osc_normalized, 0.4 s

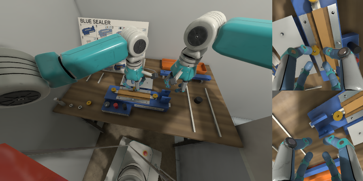R 432 -51 144, 1 -2 -100, 90 43 0, 34, tips 0 -24 123, 24 0 123, 0 23 123, -23 0 123. L 402 128 101, -1 1 -100, -79 -61 1, 33, tips 0 23 123, 24 0 123, 0 -23 123, -23 0 123. Base. Head 20 55. Camera 144 25 456, 54 20 -82, 34 -94 0

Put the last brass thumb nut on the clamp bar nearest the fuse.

[0.000, 0.000, 0.000, 0.000, 0.000, 0.000, 0.46, 0.000, 0.000, 0.000, 0.000, 0.000, 0.000, 0.000, 0.000, 0.000, 0.000, 0.000, 0.000, -0.208, 0.319, 0.070, -0.024, -0.002, 0.332, 0.47, 0.000, 0.000, 0.000, 0.000, 0.000, 0.000, 0.000, 0.000, 0.000, 0.000, 0.000, 0.000, 0.000, 0.000, 0.000, 0.000, 0.000]
